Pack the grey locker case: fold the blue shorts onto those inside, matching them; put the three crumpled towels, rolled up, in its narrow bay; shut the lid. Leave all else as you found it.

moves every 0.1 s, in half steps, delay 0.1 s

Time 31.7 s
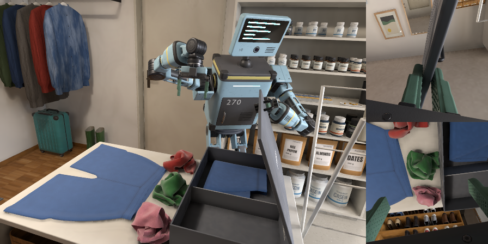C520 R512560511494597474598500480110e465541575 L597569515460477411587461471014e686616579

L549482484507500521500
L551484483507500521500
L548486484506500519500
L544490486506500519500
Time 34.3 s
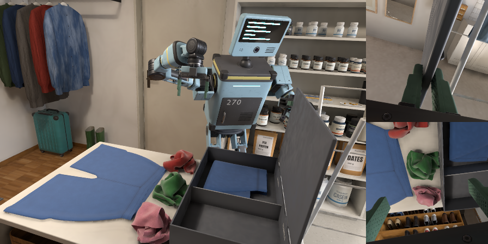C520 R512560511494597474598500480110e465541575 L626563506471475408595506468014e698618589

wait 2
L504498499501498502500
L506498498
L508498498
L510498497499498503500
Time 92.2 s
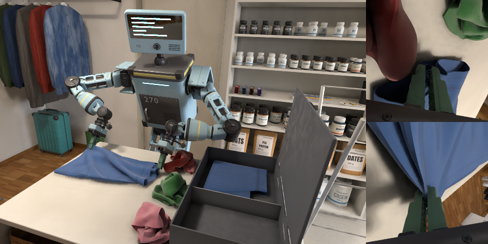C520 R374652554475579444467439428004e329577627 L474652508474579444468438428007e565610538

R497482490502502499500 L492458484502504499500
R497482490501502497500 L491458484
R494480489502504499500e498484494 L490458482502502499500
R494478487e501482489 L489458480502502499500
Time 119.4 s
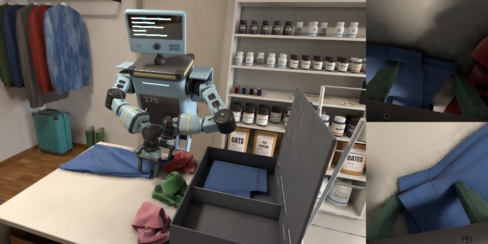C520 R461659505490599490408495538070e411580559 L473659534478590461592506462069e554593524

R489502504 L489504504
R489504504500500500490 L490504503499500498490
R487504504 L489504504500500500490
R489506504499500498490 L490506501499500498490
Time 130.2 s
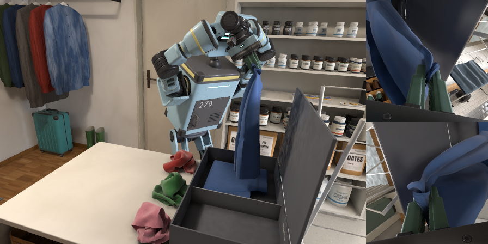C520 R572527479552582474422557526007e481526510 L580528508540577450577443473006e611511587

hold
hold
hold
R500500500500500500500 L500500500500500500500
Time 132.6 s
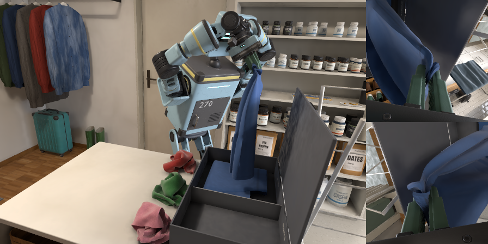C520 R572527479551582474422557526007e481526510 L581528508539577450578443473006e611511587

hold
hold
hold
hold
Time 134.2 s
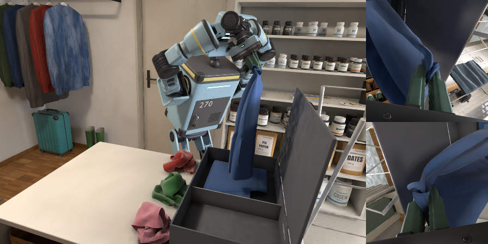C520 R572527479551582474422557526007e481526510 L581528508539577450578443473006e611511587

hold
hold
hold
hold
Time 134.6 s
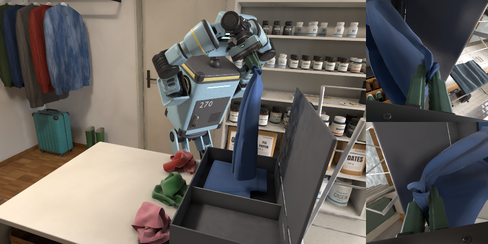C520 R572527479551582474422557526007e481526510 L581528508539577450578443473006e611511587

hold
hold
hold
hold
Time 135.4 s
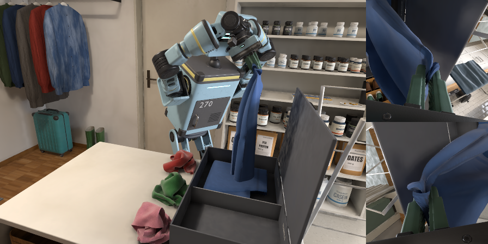C520 R572527479551582474422557526007e481526510 L581528508539577450578443473006e611511587

hold
hold
hold
hold
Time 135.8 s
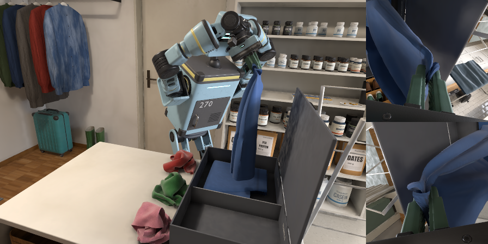C520 R572527479551582474422557526007e481526510 L581528508539577450578443473006e611511587

hold
hold
hold
hold
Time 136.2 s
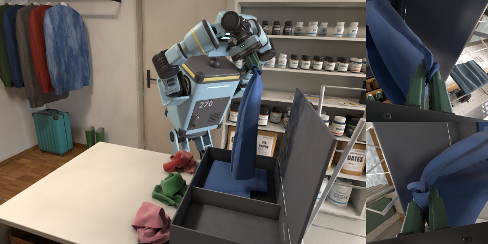C520 R572527479551582474422557526007e481526510 L581528508539577450578443473006e611511587

hold
hold
hold
hold
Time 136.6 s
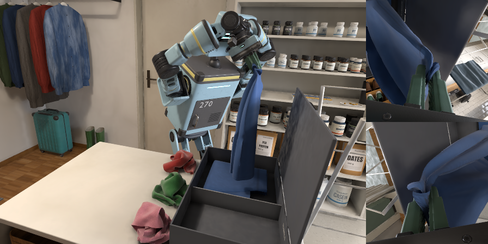C520 R572527479551582474422557526007e481526510 L581528508539577450578443473006e611511587

hold
hold
hold
hold
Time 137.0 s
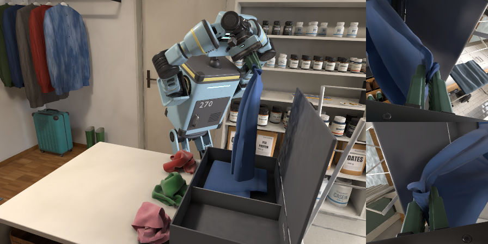C520 R572527479551582474422557526007e481526510 L581528508539577450578443473006e611511587

hold
hold
hold
hold
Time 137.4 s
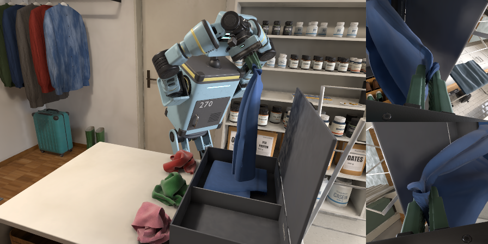C520 R572527479551582474422557526007e481526510 L581528508539577450578443473006e611511587

hold
hold
hold
hold
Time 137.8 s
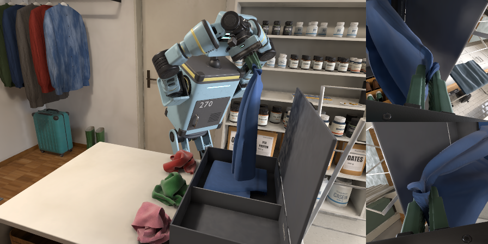C520 R572527479551582474422557526007e481526510 L581528508539577450578443473006e611511587

hold
hold
hold
hold
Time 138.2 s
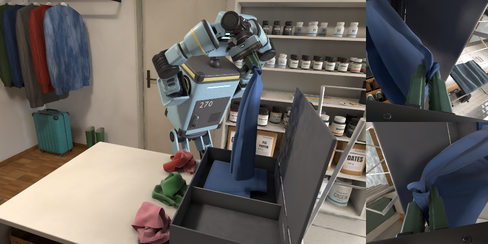C520 R572527479551582474422557526007e481526510 L581528508539577450578443473006e611511587

hold
hold
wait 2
R517498494 L518500496
R534500489 L535502491
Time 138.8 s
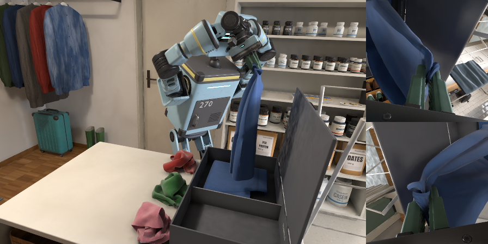C520 R572527479551582474422557526007e481526510 L581528508539577450578443473006e611511587

R542506486 L544506488
R540508487 L544506486
R535508486 L538508488500498500500
R534508487 L537510490
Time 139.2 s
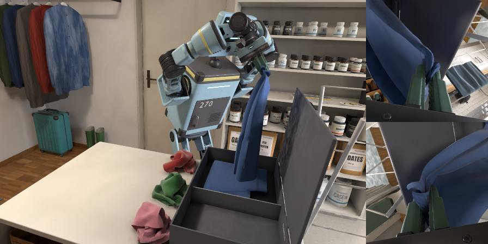C520 R580528477551582474422557526007e489525510 L589529506540577450577443473006e616512587

R534512489 L535512491
R534514489 L537514490
R532516489 L534518489
R530518490 L532520489
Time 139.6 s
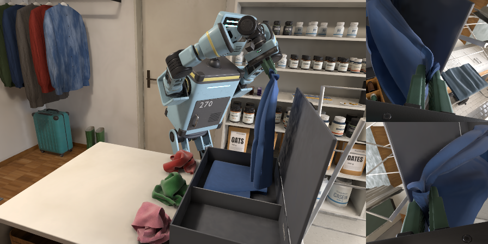C520 R588531474551582474422557526007e496526510 L597532503540577450578443474006e621515587

R527520491 L529520493
R525522492 L527522493500498500500e516504503
R525524492 L525526494e516504503
R523528493 L522528495e519512500
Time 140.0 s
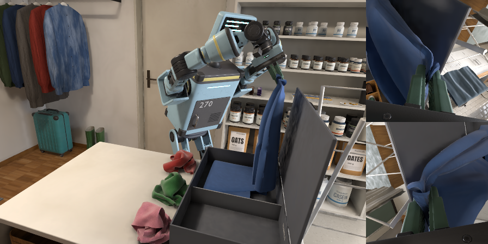C520 R594536472551582474422557526007e501528510 L604536501540577450578443474006e626517588

R519536494 L522538495
R517546494 L522546495
R515548495 L517548494
R510544497 L510546497
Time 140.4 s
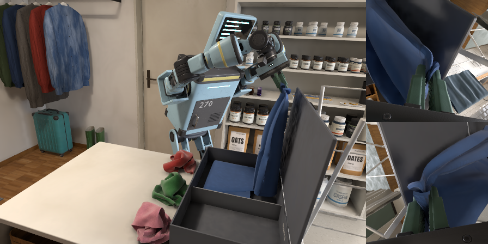C520 R599544471551582474422557526007e504531509 L608545499540577450578443474006e631521587

R498536501498498501500 L499538503
R483532506501498502500 L484532508503498501500
R465524514501500504500 L466526513503498503500
R451520518501500504500 L451522518502500506500
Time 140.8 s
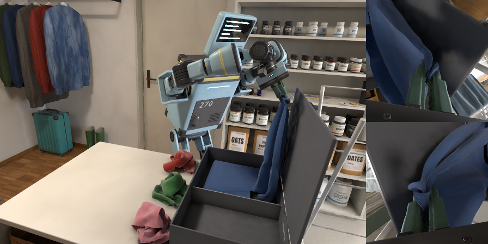C520 R599553471551582474422557526007e501536506 L608553500540577451578443474006e634525586

R447514519502500506500 L447516519502500506500e485496494
R451512518502500508500 L451512518502500506500e483494493
R454508519502498508500 L456508519502500508500e485496492
R454506519502498508500 L456506519503500510500
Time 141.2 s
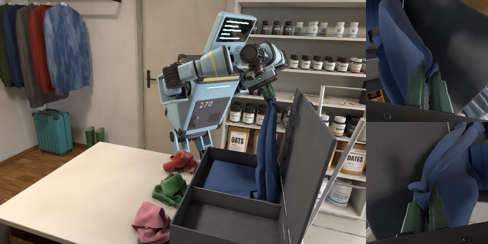C520 R588557475547585475420553527007e491537505 L598557503537579451580447473006e631525585

R453506517503500510500 L453508517505500509500
R453504517503500510500 L453506517504500507500
R455506517503500510500 L457506516502498508500
R459506518502500508500 L459508518502498508500
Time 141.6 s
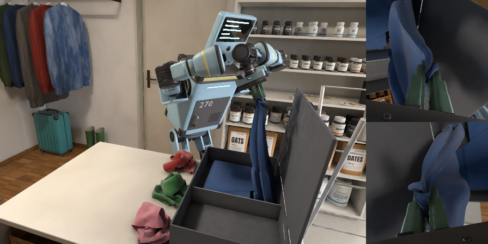C520 R578558479542588477416547528007e483537505 L588559507531583454583453472006e628525583

R463508516502500508500e474494504 L463508514502500508500
R463508514502500508500 L465508514502500508500
R465512514502498508500 L465512514502500508500
R466516513502498506500 L466516513502500506500
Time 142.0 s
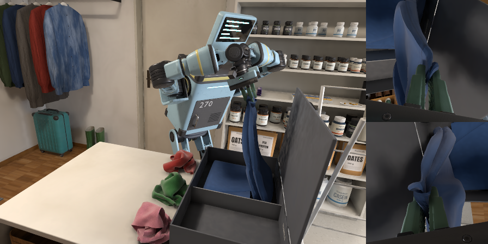C520 R570560482537590478414542529007e476537506 L579560511527585455586458472006e625525582

R468518513502500506500 L468520513502500506500
R470520512502500506500 L470520512502500506500
R472522511502500506500 L472520511502500506500e492504494
R472522511502500506500 L472522511e490502495
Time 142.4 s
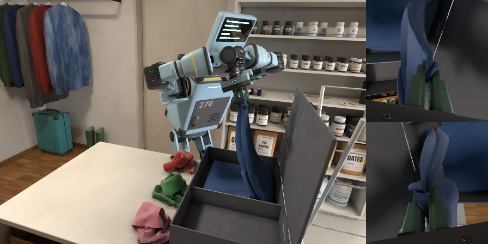C520 R563564485534592480412539529007e471539506 L572565513523587456588462471006e623527580

R472522511502500506500 L474524511503500503500e491508492
R476522510 L475524508504500505500e493510492
R485514505501500504500 L485516505
hold
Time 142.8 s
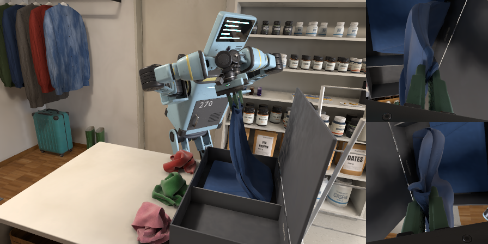C520 R557569487531593481411535529007e466541506 L566570516520588458589465470006e621528578

hold
hold
hold
hold
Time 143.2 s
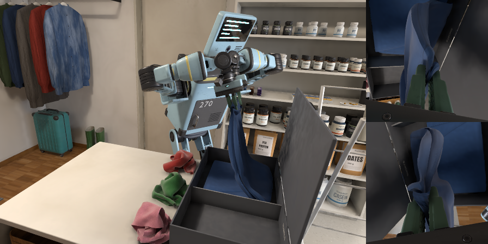C520 R556570487530594481411534530007e466541506 L566570516520588458589466470006e621529578

hold
hold
hold
hold
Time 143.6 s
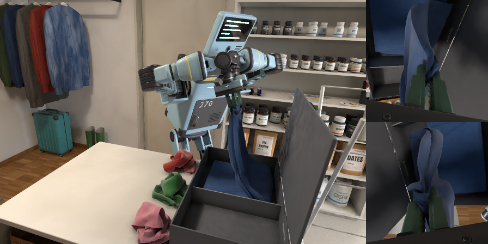C520 R556569487530594481411534530007e466541506 L566570516520588458589466470006e621529578

R484500508501500502500 L484500508501500502500
R467500515502500506500 L467500515502500506500
R459500518502500508500 L460500519502500508500
R459500518502498508500 L462502519502500508500
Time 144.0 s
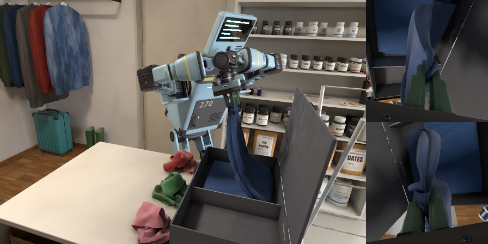C520 R553570489528594482410532530007e463541507 L562570517518589458590468470006e620529578

R462502519502498508500 L463502516502498508500
R463502516502500508500 L463502516502500508500
R463502516502500508500 L463502516502500508500
R465502516503500510500 L465504516503500510500
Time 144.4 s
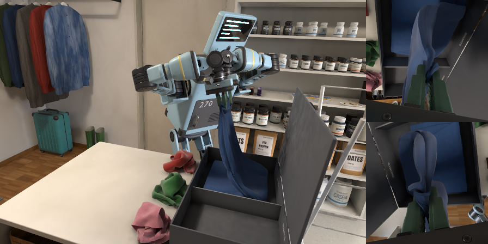C520 R544570492523596483408527530007e458542509 L554571521513591460592473470006e616529576

R471502514503500510500 L471506514503500510500
R476504510502500508500 L477506512502500508500
R478512509502500508500 L480512509502500508500
R480520509502500508500 L480520509502500508500
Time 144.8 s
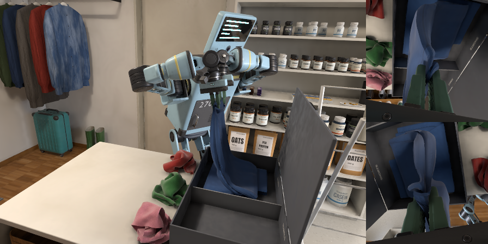C520 R538571495517597485407521530007e454543510 L547572524508592461593480470006e614530575

R484528508502500508500 L482528508502500508500
R485534507502500508500 L484534508502500506500e498512494
R485538507502500508500e492506502 L487540504502500506500
R487540506502500508500 L489542504502500506500
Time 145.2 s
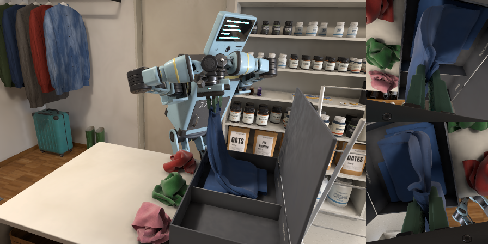C520 R534577497512598487406516531007e452545510 L543578526503593463594485469006e614533574

R491540505502500506500 L491542505502500506500
R492544502502500506500 L493544504502500506500
R494544502502500506500 L496544501502500506500
R496540501 L498540501502500506500
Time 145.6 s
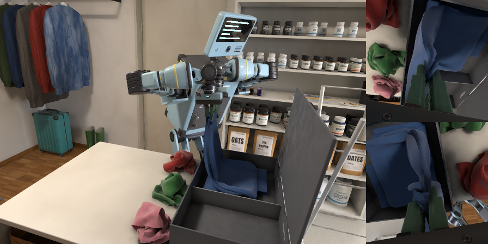C520 R532586498508599489406511531007e451547510 L541587527499593464594489469006e615539572

R498526501501500502500 L498524501
L498508501
hold
hold
